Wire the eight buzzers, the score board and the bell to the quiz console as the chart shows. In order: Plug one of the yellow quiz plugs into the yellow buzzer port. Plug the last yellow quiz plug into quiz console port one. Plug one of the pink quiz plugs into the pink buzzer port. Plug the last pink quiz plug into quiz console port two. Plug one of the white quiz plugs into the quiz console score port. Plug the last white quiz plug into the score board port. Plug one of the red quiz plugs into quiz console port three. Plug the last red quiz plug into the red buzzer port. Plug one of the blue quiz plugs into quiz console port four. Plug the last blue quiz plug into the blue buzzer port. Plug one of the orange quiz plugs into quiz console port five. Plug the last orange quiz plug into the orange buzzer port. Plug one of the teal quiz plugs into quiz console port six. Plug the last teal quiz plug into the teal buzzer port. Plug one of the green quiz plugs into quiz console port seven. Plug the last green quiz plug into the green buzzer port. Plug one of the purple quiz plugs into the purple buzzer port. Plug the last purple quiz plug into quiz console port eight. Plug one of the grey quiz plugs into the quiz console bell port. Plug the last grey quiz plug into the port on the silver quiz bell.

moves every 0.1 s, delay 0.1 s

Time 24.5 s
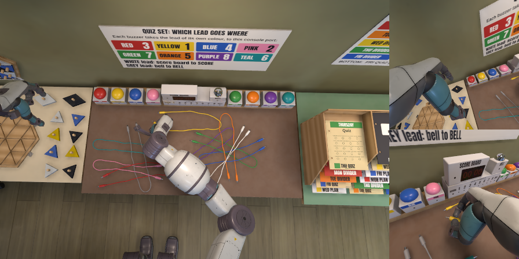C578 R455784318456588519570521568000t525543633i527569635m509556579e539748210 L369701310513599489518487402059t521497653i521390655m508446593e306709214

R462497511493517509500e455503520 L470551496495486492500t501490497i501511490
R462499509494517509500t501509496i502491495e456504517 L470552496495486492500t501490490i502509485
R462502507494517509500e456506513 L470553496495486492500t502489484i503508485
R462504506495517509500e457507510 L471553496495486492500t502492484i502508491
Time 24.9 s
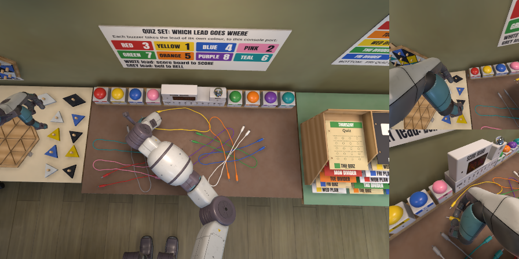C578 R439783322449583522580537547000t525544633i527569636m509556579e521750217 L358721308527595486534477409037t522483647i523405642m508446593e299719202

R461506504495518510500e457509506 L471552496496486492500t502493489i502509496
R461508503496518511500e459510503 L470552496496486492500t500493495i501510499
R461511501497517511500e460510500 L470553495496486491500t500491499i501505500
R461513501498517511500e461510498 L471552495497485491500t500491500i501505500
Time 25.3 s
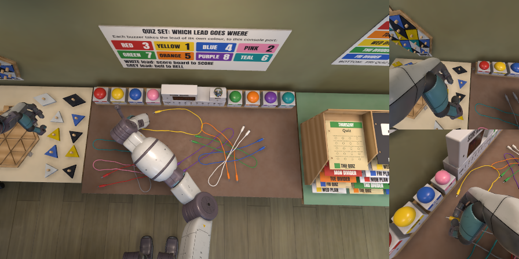C578 R422786324442576530582554521000t525544633i528569636m509556579e504753218 L345745306543589487549465420020t524472633i526417635m508446593e294728191

R462514502499516510500e462510497 L471553495498485491500e492523471
R465514505499516510500e464508497 L471553495498485491500t500499500i500503500
R474514514500513509500 L470554495498485491500t500499500
R483515521500510507500 L471552495498485492500t500498500
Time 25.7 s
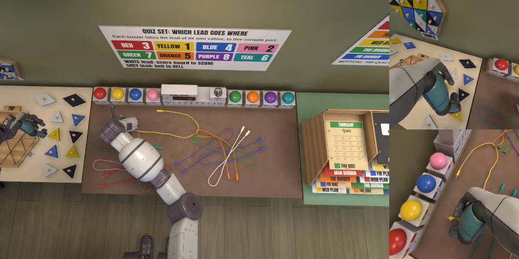C578 R407791327439568541576565503000t525544633i528569636m509556579e490756217 L334766304556582495559455433013t524466634i526420635m508446593e291736180

R493514524500507504500 L472552494498485492500t500500499i500502499
R498510522501504502500 L475548495499485492500t500497498i501505498m500500498
R501505514501502501500 L479539496500488493500t500501500i500501500m500500501
L485528497500492496500t500497500i500502500m500500499
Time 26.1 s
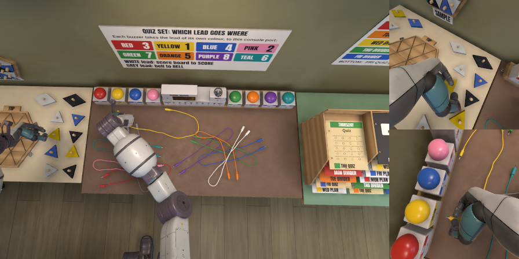C578 R405796336439565545573569498000t525544633i528569636m509556579e483753219 L324785303566575505565446446009t524464632i527423634m508446592e290743171

Rt501507497i501492496 L493513498501495498500t500499501i500497501m500500501
R501499500t501505498i501494497 L498504499i500498501
Rt501504499i501495498
L500500500
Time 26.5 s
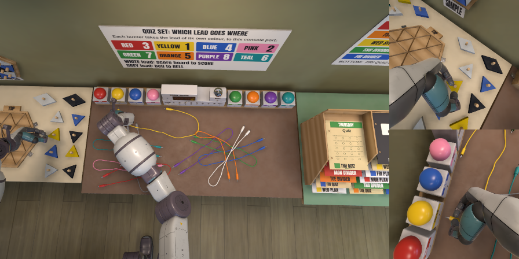C578 R406796336439565546573569498000t525543633i528569636m509556579e483753219 L322788302567574508566446449009t524463633i526421635m508446592e290744169

hold
Rt501504498
hold
hold
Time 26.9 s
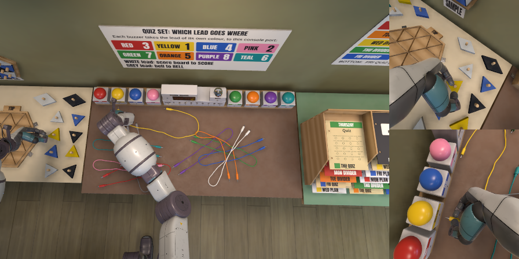C578 R406796336439565546573569498000t525543633i528568636m509556579e483753219 L322789302567574508567446449009t524463633i526421636m508446593e290744169

hold
hold
hold
hold
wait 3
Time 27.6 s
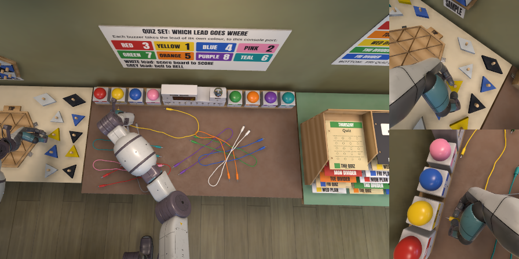C578 R406796336439565546573569498000t525543633i528568636m509556579e483753219 L322789302567574508567446449009t524463633i526421636m508446593e290744169

hold
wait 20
R500499501498501500500
R501498503497502500500
R500497504496503500500e496488508
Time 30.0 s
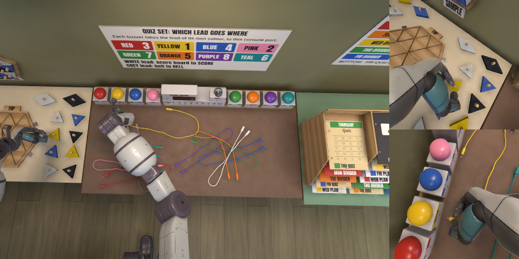C578 R406795336440566545573569496000t525543633i528568636m509556579e482752220 L322789302567574508567446449009t524463633i526421636m508446593e290744169

R501499503495503500500e498486510
R501498504496502500500
R501498503496502500500t501505497e499488508
Rt501504498i500496498
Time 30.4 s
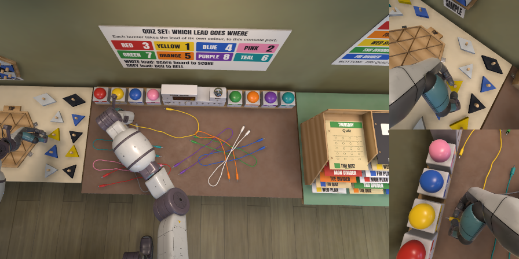C578 R406795338441568543572569489000t525543633i528568636m509556579e481748223 L322789302567574508567446449009t524463633i526421636m508446593e290744169

R501498501t501505498
hold
hold
hold
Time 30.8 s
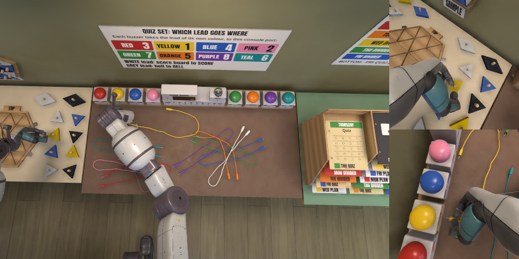C578 R406795338442569543572568488000t525543633i527568636m509556579e481746224 L322788302567574508567446449009t524463633i526421636m508446593e290744169

Rt501504498
hold
hold
hold
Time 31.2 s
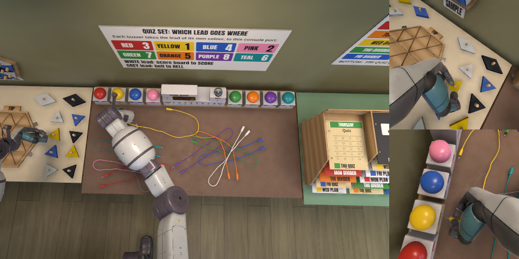C578 R406795338442569543572568489000t526543633i527568636m509556579e481746224 L322789302567574508567446449009t524463633i526421636m508446593e290744169

hold
hold
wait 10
R500501501502498500500
R500501502504497500500
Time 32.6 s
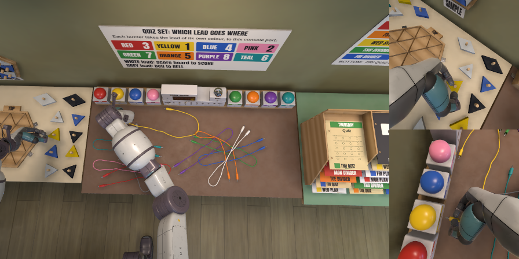C578 R406795338441568543572568491000t526543633i527568636m509556579e482747224 L322789302567574508567446449009t524463633i526421636m508446593e290744169

R500501503504498500500
R500500503
R500500504
R500500505
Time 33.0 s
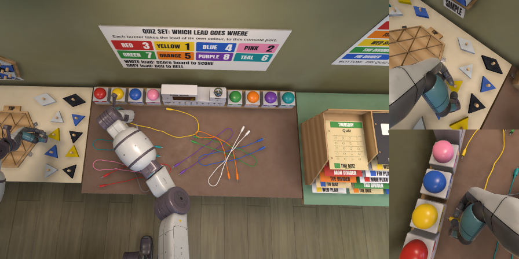C578 R406795339440567544572569494000t526543633i527568636m509556579e482747224 L322789302567574508567446449009t524463633i526421636m508446593e290744169

R500500505e500493504
R501500505e502491505
R501499505e503490506
R501499505e502492505
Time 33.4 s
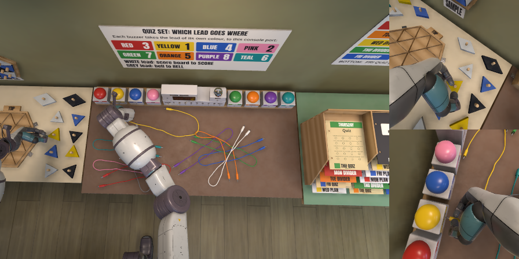C578 R406795341440567544572569494000t525543633i527568636m509556579e482744225 L322788302567574508567446449009t524463633i526421636m508446593e290744169

Rt501505498e501495503
Rt501506498i501494497
Rt501507497
Ri501493496
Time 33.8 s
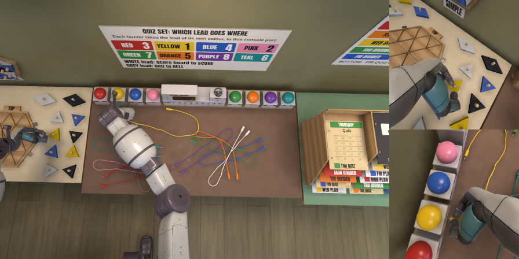C578 R406795342440567544572569494000t525543633i527568636m509556579e483743226 L322788302567574508567446449009t524463633i526421636m508446593e290744169

Rt501508496i501492495
Rt502509496i502491495
R500500502t502514493i503486492m500499501
R500500503t503520490i504481488
R500500504t503520489
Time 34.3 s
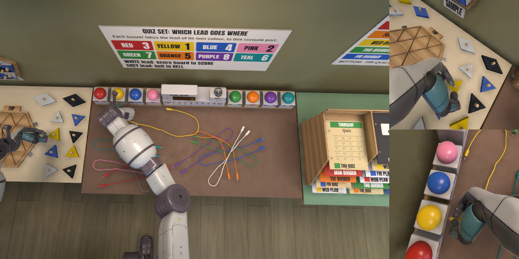C578 R406795342440567544572569494000t525544633i527568636m509555579e482743226 L322788302567574508567446449009t524463633i526421636m508446593e290744169

R500500505t503521489i504480487m500500499
R500500506
R500500505e499493504
R500500506e501490505
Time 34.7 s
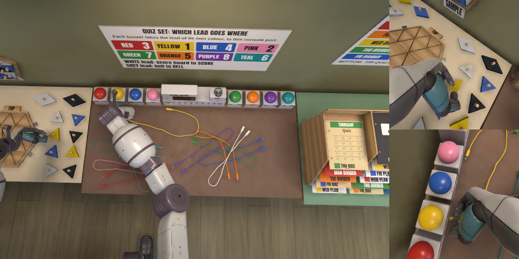C578 R406795343440567544572569493000t525544633i528568637m509555579e482742227 L322788302567574508567446449009t524463633i526421636m508446593e290744169

R501500507e501489506
R501500507e499491505
R501499508
R500499508
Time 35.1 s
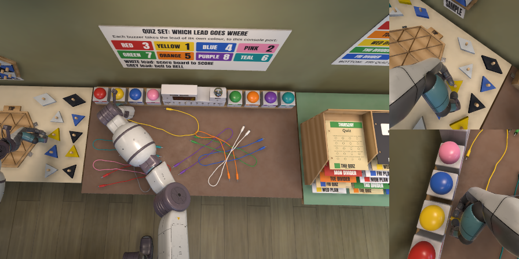C578 R406795344440567544572569494000t524545633i528569637m509555579e482739228 L322788302567574508567446449009t524463633i526421636m508446593e290744169

R500499508e496491504
R500500507e499490505
R500499508e498488506
R500499508e497490505
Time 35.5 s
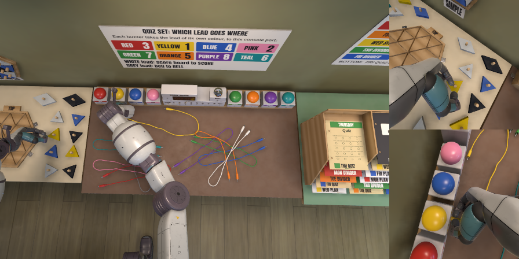C578 R406794345440567544572569493000t523545633i528569637m509555579e482736230 L322788302567574508567446449009t524463633i526421636m508446593e290744169

R500499508
hold
hold
hold
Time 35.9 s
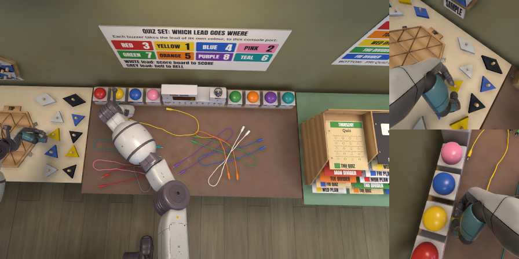C578 R406794345440567544572569493000t522545633i528569637m509555579e482736230 L322788302567574508567446449009t524463633i526421636m508446593e290744169

hold
hold
hold
hold
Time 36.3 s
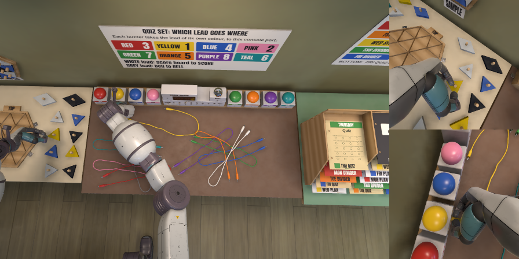C578 R406794345440567544572569493000t522545633i528569637m509555579e482736230 L322788302567574508567446449009t524463633i526421636m508446593e290744169

R500500504
R501500502
R501501500
R501501498
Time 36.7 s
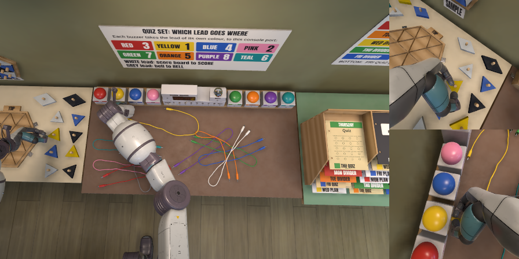C578 R406794345440567544572569493000t522545633i528569637m509555579e483736230 L322788302567574508567446449009t524463633i526421636m508446593e290744169

R501501498
Rt504518490i503480487m500501500
Rt504519489
Rt504520489i504479486
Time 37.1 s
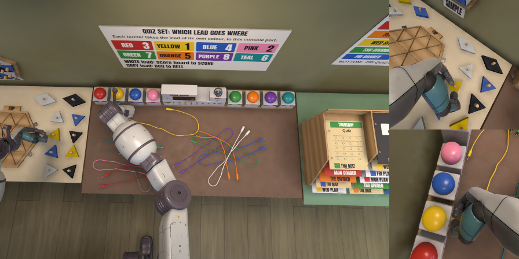C578 R406795345440567544572569494000t523544633i528568637m509556578e484736230 L322789302567574508567446449009t524463633i526421636m508446593e290744169

hold
Rt502511495i501489494
R500501500t501500500i501500500
Ri501501500
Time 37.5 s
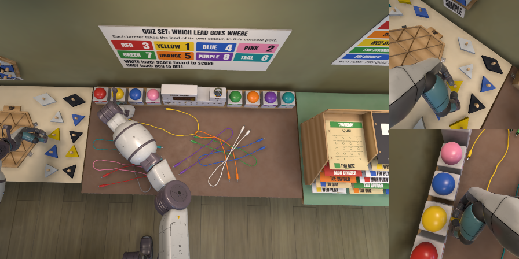C578 R406795345440567544572569494000t522544634i527568637m509556579e483736230 L322789302567574508567446449009t524463633i526421636m508446593e290744169

R499500500t501499500
Rt500499500i500502500
Rt500498500i500502500
R501498498t500495500i500506500m500500501
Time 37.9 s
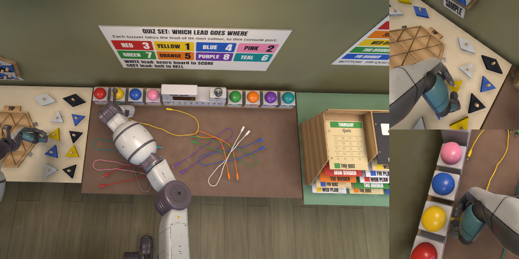C578 R406795345440567544572569493001t523542634i528570637m509556579e483736230 L322789302567574508567446449009t524463633i526421636m508446593e290744169

R505494493t501491500i499511499m500499506
R507488487m500500507
R504482481t501497500i498505499m500500507
R499479475500499499500t501501500i499500499m500500507
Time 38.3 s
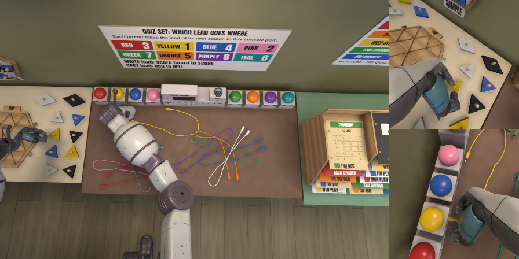C578 R408791341441567544572569493014t524534634i527581636m509556585e490739229 L322789302567574508567446449009t524463633i526421636m508446593e290744169

R493478468499498497500m500499506e517502498
R491480463499496493500m500499505e514499500
R492483461499493489500t500501500e510497501
R495490464499493488500e506498501
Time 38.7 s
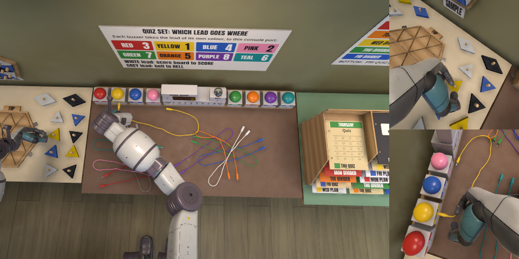C578 R406782326444572542578562497011t524536634i526580635m509555592e496739228 L322789302567574508567446449009t524463633i526421636m508446593e290744169

R497494472499494490500e503497501
R498497483499496494500
R499499493499498497500
hold
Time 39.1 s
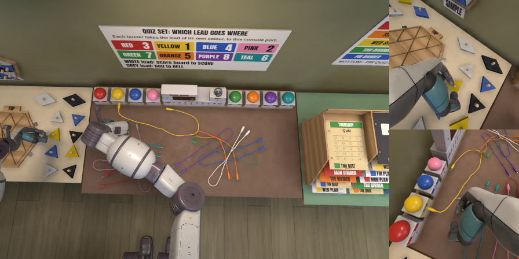C578 R405781318449577539584554502011t524536634i526580635m509555593e497739228 L322788302567574508567446449009t524463633i526421636m508446593e290744169

hold
hold
R510499502500500498500
R522497505501501496500
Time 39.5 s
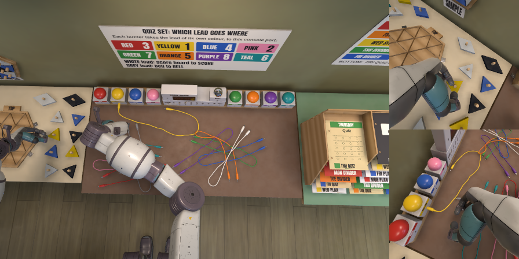C578 R406781318450578538585553501011t524536634i526580635m509555593e498738229 L322789302567574508567446449009t524463633i526421636m508446593e290744169

R537496508502502494500
R545495510503503492500e525491502
R551494511503503491500e529489502
R552493512503503490500e528489501
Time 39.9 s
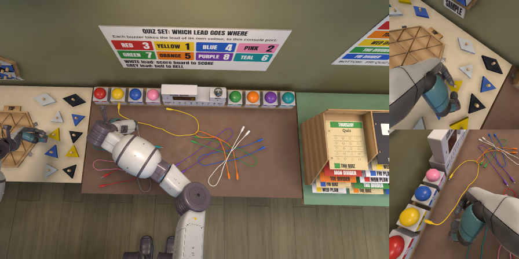C578 R423779322460581543590544500011t524536634i526580635m509555593e507735229 L322789302567574508567446449009t524463633i526421636m508446593e290744169

R553497512502503490500e526491499
R552499512503503490500e526492498
R553502512503503490500e525493497
R553506511503502490500e524495495
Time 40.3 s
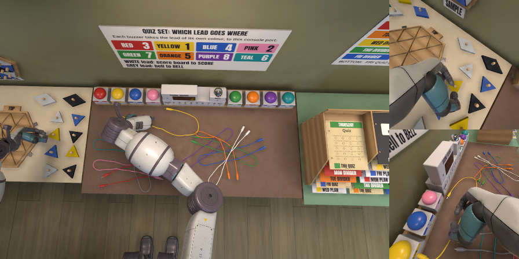C578 R445778327473584548595532498011t524536634i526580635m509555593e518732228 L322789302567574508567446449009t524463633i526421636m508446593e290744169

R552510511503502490500e522496494
R551513511503502490500e520497494
R550518511503503490500e518500494
R549520511504502490500e517501494
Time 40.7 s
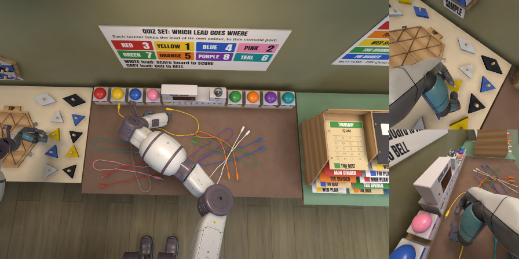C578 R464782331484585551598520497011t524536634i526580635m509555593e527731226 L322789302567574508567446449009t524463633i526421636m508446593e290744169

R549522511504502490500e515502493
R548522511503502490500e513503493
R547524510503502491500e511504494
R542525508502501492500e509505494
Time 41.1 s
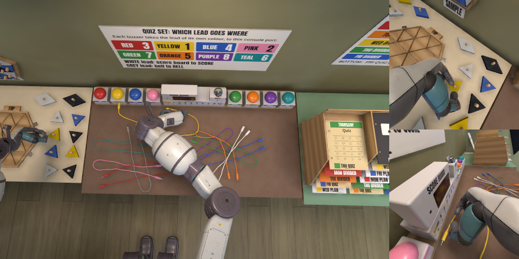C578 R487793337499583555600505494011t524536634i526580635m509555593e532732223 L322789302567574508567446449009t524463633i526421636m508446593e290744169

R532520507502501494500
R521515505
R510510501
R503504500
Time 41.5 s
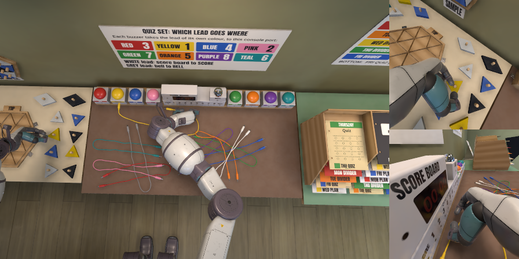C578 R496799339503582556600500494011t524536634i526580635m509555593e534734222 L322789302567574508567446449009t524463633i526421636m508446593e290744169

hold
hold
hold
R501507504
R502514507501501499500
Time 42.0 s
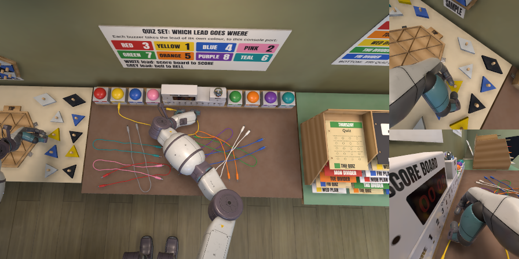C578 R497800340503582557600500494011t524536634i526580635m509555593e533734222 L322788302567574508567446449009t524463633i526421636m508446593e290744169

R503518508
R501516505
R500510494499500500500e501502498
R498506482498499500500e512501494
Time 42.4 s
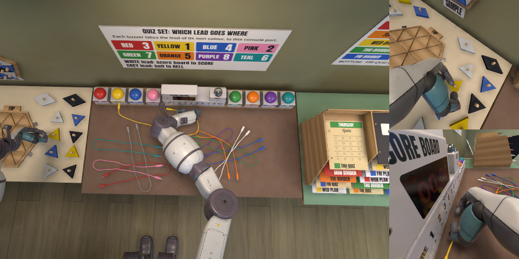C578 R497806342505582557600500493010t525537633i526580635m509555593e530737222 L322789302567574508567446449009t524463633i526421636m508446593e290744169

R497504475498498500500e519502491
R496504472497497500500t498499500e520504489
R496503471497497500500t497499500e520503488
R496503471496497500500t496499500e518502488
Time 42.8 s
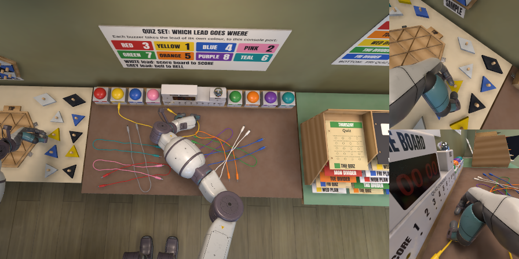C578 R496806331502584555600500496010t526537633i526580635m509555593e538737218 L322788302567574508567446449009t524463633i526421636m508446593e290744169

R496504471496497500500e517502489
R496503472496497500500t496498501e516502490
R497499476497498500500t496498501e514500492
R497493482497498500500i499501500
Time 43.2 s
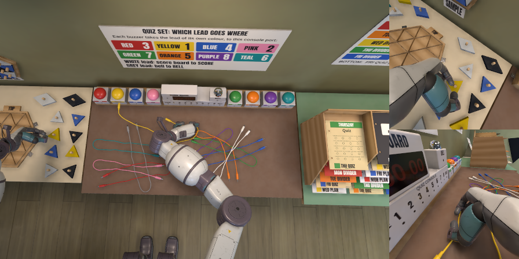C578 R494806320500586551600500500010t524537633i526580635m509555593e545738214 L322789302567574508567446449009t524463633i526421636m508446593e290744169

R497486492498495500500t496498501
R496481499498492500500t500500501
R496484502498488499500t502501500
R494489501498485500500i500499500
